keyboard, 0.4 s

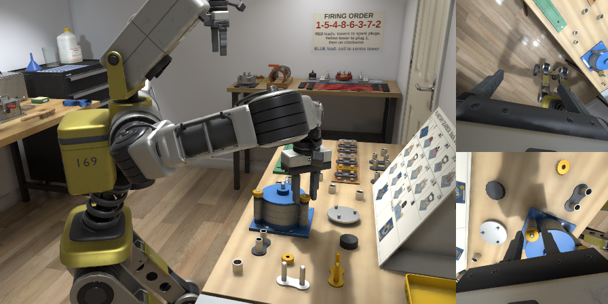R 176 446 877, 0 100 0, -95 0 -31, 36. L -33 137 1343, 0 100 0, 24 0 -97, 110. Base. Camera 1366, -1 35 94, 100 3 0

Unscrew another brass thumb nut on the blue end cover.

R> x36
